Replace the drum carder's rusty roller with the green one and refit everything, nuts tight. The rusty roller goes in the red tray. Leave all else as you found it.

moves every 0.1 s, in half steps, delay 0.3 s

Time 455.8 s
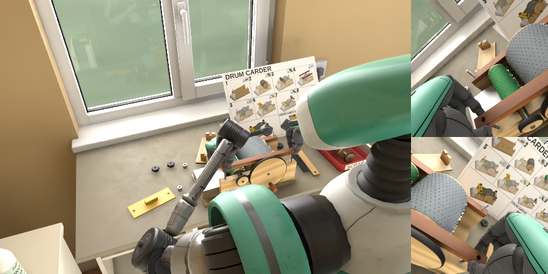C537 R560665450500600500472500596004t516535624i515562625m507545563r490543555l478542551e652619408 L507665434500600500528500404005t516468624i516441626m507455563r490457556l478459551e465655352

hold
hold
hold
R498496499 L500498500
R498492499 L500494500
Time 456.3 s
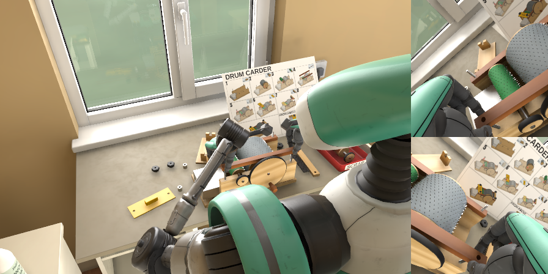C537 R560664450500600500472500596004t516535624i515562625m507545563r490543555l478542551e652619408 L507665435500600500528500404005t516468624i516441626m507455563r490457556l478459551e465655352

R498490499 L502492501
R500490500 L502492499
R500490500 L501492498
R498490499 L500490500
R498490499 L500492500
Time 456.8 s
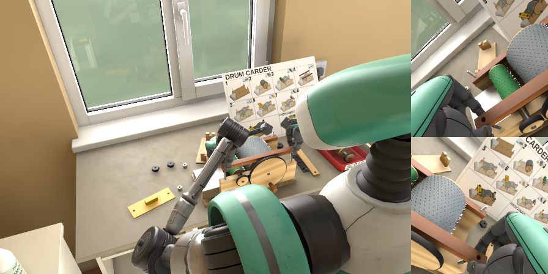C537 R560663450500600500472500596004t516535624i515562625m507545563r490543555l478542551e652619408 L507664435500600500528500404005t516468624i516441626m507455563r490457556l478459551e465654353

R500490500 L502492501
R500492500 Lt502482494
hold
hold
